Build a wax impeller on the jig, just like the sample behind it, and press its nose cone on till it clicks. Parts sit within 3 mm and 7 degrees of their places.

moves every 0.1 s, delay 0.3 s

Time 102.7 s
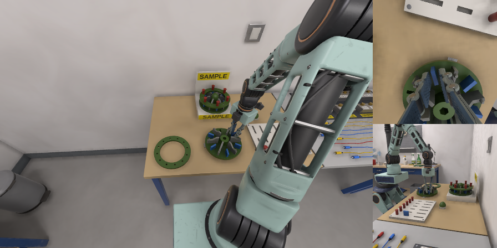C550 R563651362500600501553501415020e553515304

R505477500500498500500
R518483500500495500500
R536488499500490500497
R551494498499485500500
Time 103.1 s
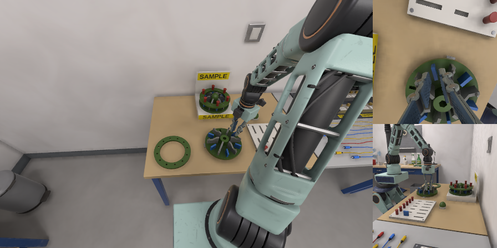C550 R563644362500600501553501415020e552512300

R558498499499481500500
R562500500500479500500
R562500499500478500500e535514498
R563500499500477499500
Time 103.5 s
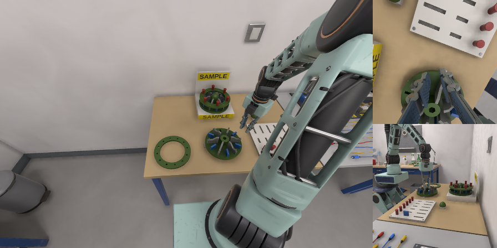C550 R577638361500600501565500424022e556512297

R563500499500476499500
R562500499500476499500
R561500499501477500500
R562501499501478500500
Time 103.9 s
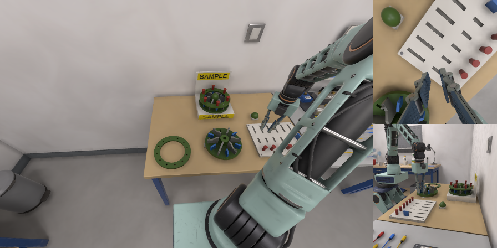C550 R604638361500600500586500449022e571518296

R562503499500479499500
R554508499500482499500
R542514499501486499500
R529517500501490499500
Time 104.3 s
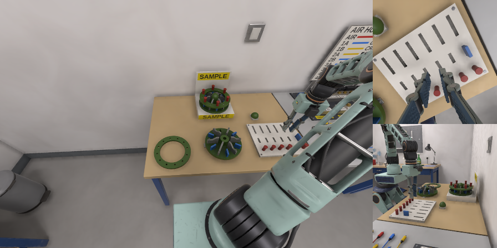C550 R631638360499600501598501481022e586528296

R513516501500495499500
R503512501e504506500
Re502501498
hold
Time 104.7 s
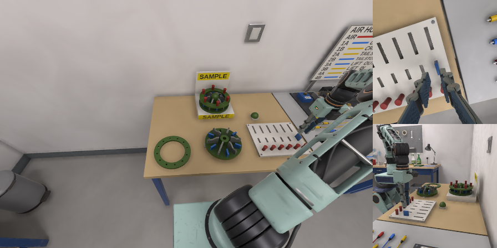C550 R650643359499600501600501503022e596541297

hold
R500500500
R500502500
R500511500
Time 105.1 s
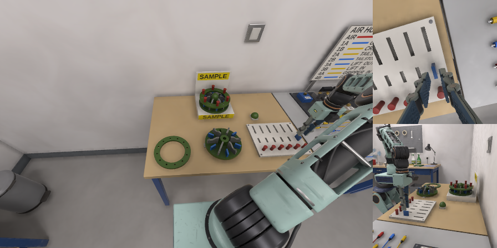C550 R651646359500600500600500504022e598543297

R499519501
R500519501
R500514500500500500478
R500507500
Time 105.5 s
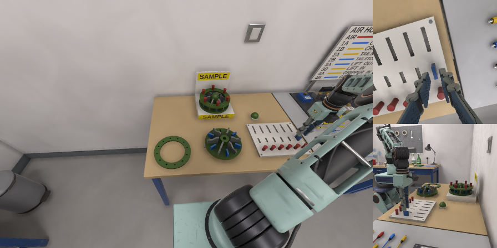C550 R651648359500600501600500504022e598543297

hold
hold
hold
hold
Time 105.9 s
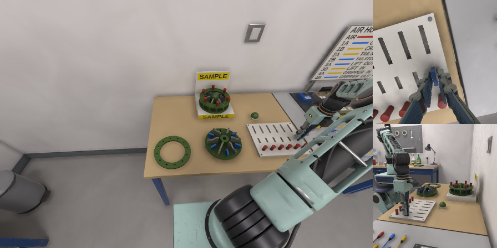C550 R651654359500600500600500504009e599546298

R500498500
R500489500
R500477500
R497465500
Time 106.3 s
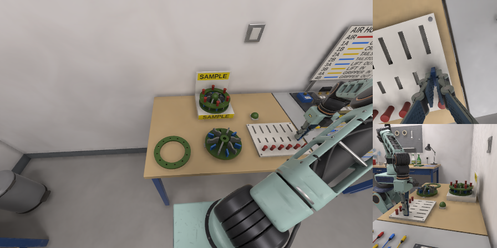C550 R651654359500600501600500504007e599546298

R492460500
R477464502
R461473504500500500500
R450485505
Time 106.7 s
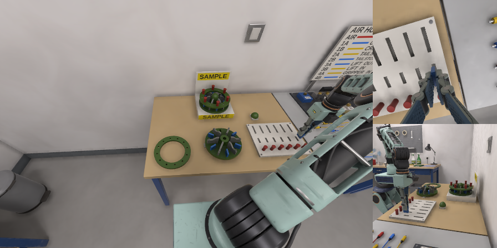C550 R651645359500600501600500504007e597542297

R444493505
R442499505e477479497
R442500506
R442500506
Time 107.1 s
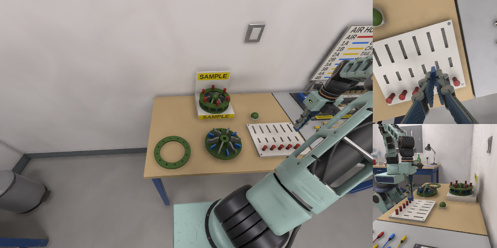C550 R636633361501600501600499504007e587529294

R441500506
R442499505
R441500505
R441500506
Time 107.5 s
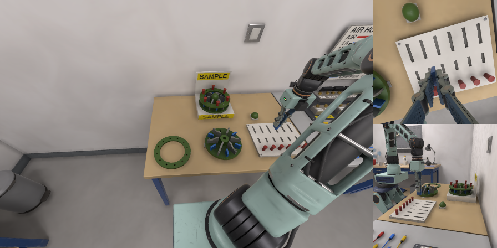C550 R610633364501600501600499504007e576520294

R441500506
R442500506e481494503
R443500505e483496504
R447502505
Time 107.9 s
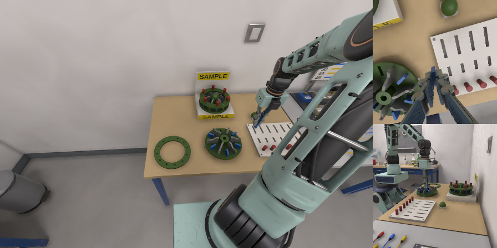C550 R585633366501600501600499504007e565514295

R451504505500501501500
R461508504
R473513503
R487521502
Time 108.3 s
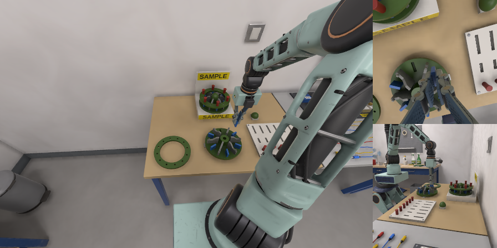C550 R560633369501600501600499504007e556512297

R496526501
R500523500
R500515499
R500507499
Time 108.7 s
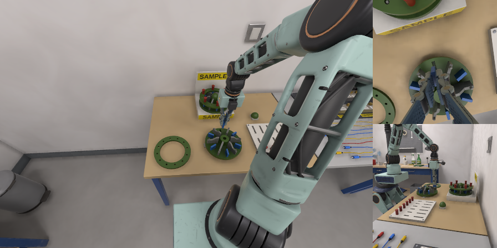C550 R548639370500600500600500503007e553513302

hold
hold
hold
R500506500
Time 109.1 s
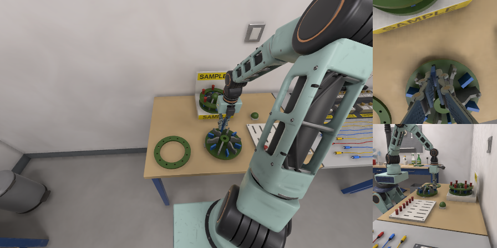C550 R547646370500600501600500503007e554516306

R501511500
R501512500
R500510500
hold
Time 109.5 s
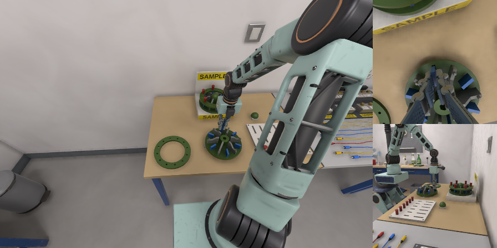C550 R547648370500600501600500503007e554516306

hold
R499501500500500500515
R500501500500500500513
R500501500
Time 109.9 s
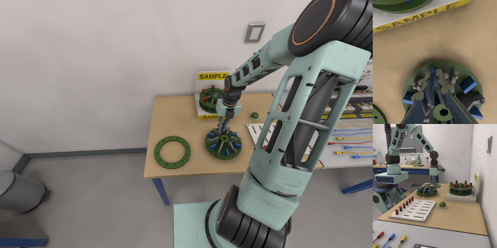C550 R548651370500600501600500503007e555518309

hold
R500498500
R500488501
R500478500500500500528
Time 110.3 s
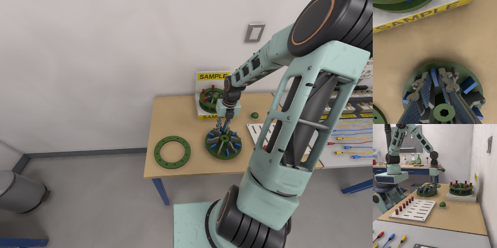C550 R548651370500600501600500503020e555518309

R499475499
R496478497
R486484491500502500500
R475489482500505500500
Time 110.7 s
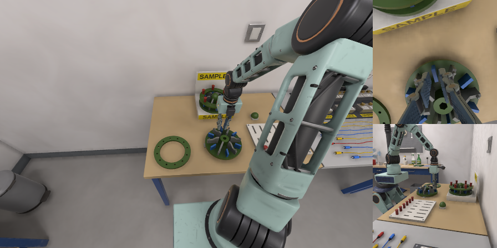C550 R548645370500600501600500503022e554516306

R463494473500507500500
R456497468499509500500e480487483
R454499467499510500500
R453500466499510500500
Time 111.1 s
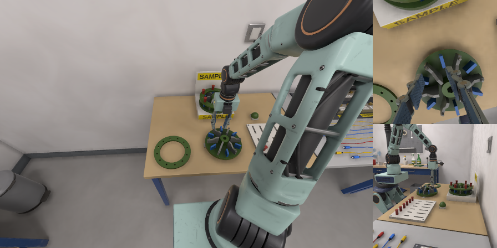C550 R540639365500600501600500498048e549511299

R454501467500510501500
R454503467500510501500
R458509470499509501500
R461517472499508501500
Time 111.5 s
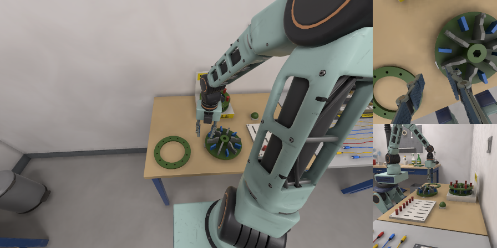C550 R519638350501600501599500484048e540506292

R474524481500506501500
R486528490500504501500
R495523497
R499515499
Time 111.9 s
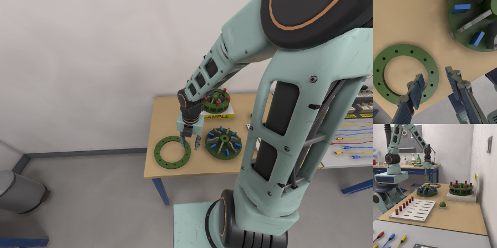C550 R502643338500600501596500471048e532505290

R500507499
R500503500
hold
hold
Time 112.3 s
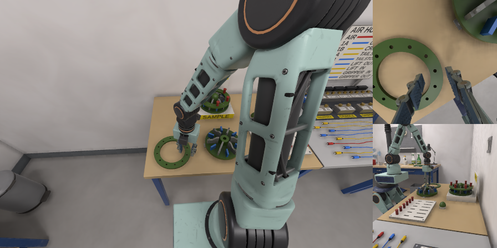C550 R499652336500600501595501469048e529508298

R501508500
R502517500
R502518500
R501513500500500500467
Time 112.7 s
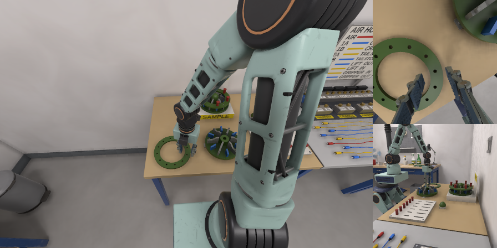C550 R499653337499600501595501469048e529508298

R500507500
hold
hold
hold
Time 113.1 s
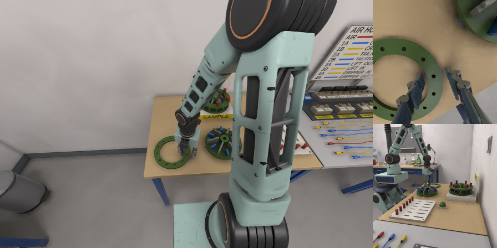C550 R500660336499600500595501469044e527511304

hold
R500497500
R500486500
R501473500
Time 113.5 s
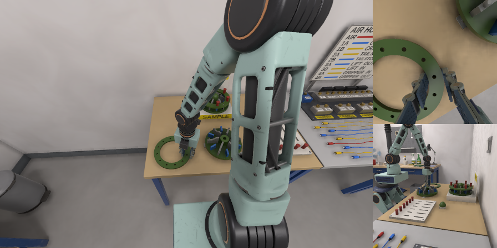C550 R500660337499600501595501469031e526512305

R504459500500501500500
R509454500500502500500
R523459502499503500500
R539470504499503500500
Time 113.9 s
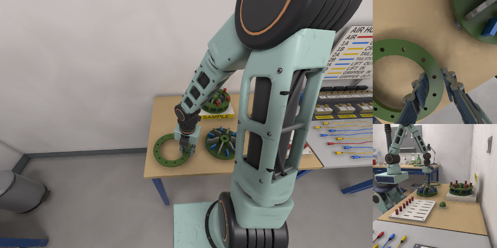C550 R500652336500600501595501469031e528509299

R551483507499504500500
R556493507500504500500
R558498506500504500500
R559499506500505499500
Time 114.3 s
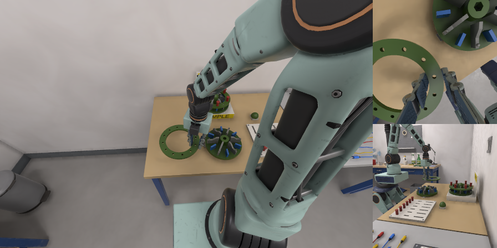C550 R512636338500600500594501465031e532502282

R558500506500505499500e517502502
R557500507500504499500
R555501507501504499500
R549504506501503499500
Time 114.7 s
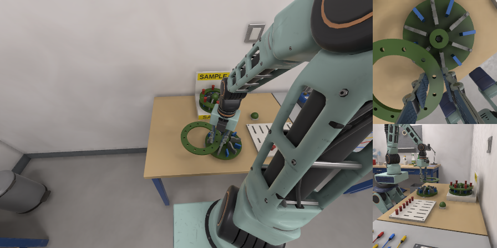C550 R538635340499600500591501459031e537502279

R539508504500502499500
R528511504500502499500
R514512503
R504511501
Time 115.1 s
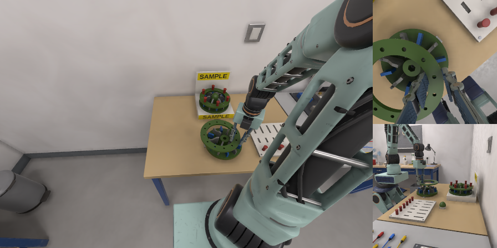C550 R561636343500600500589500454031e545503282

R499507500
R499502500
hold
hold
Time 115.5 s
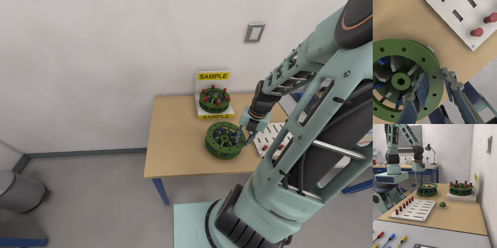C550 R566641343501600500588500453031e550506286

R500505500
R499510499501501501500
R499511499
R500509500
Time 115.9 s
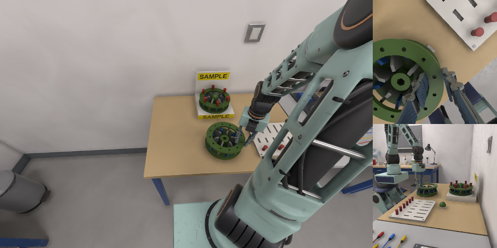C550 R566642343501600500588500453031e550506286

R500505500500500500500
hold
hold
R500501500500500500514
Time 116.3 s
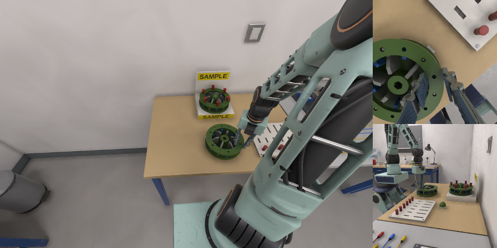C550 R566646343500600501588501452031e552507289

R500501500500500500510
hold
hold
R500495500
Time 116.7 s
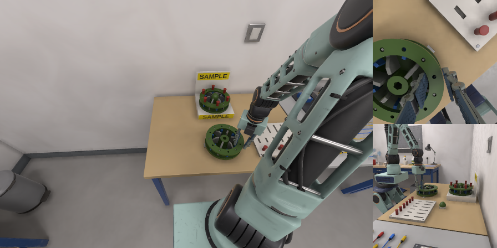C550 R566646343500600501588500452039e552507289

R500486500
R505481500500498500486
R514483500500494500500
R528488500500488500500
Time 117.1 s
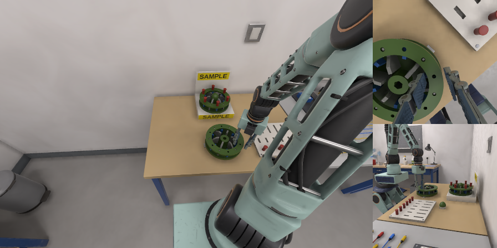C550 R566645343500600501588500452041e552507289

R542494500499481500500
R551498500499477500500
R554503500500476500500
R546509499500479499500e531512503
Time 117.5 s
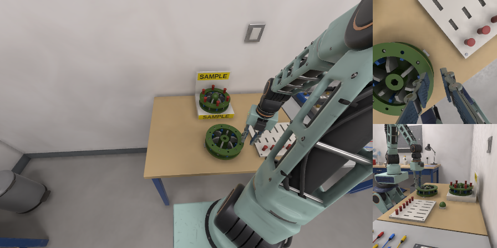C550 R574638343500600501593500464027e551505284

R534516499500483499500
R521518500500488499500
R509516500500494499500
R502510500
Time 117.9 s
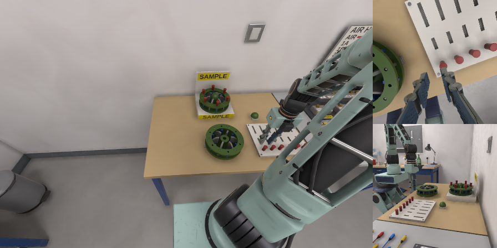C550 R595641342500600500600500496027e563510285

R499505500
R499501500
hold
hold
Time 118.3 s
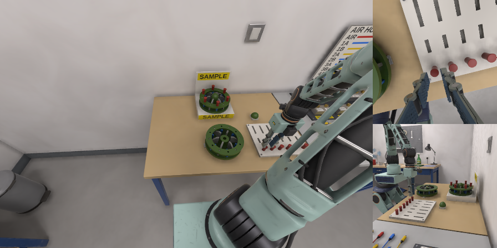C550 R599646342500600500600500505027e570513287

R500509501
R500517501
R500517500
R500511499500500500473
R500505499
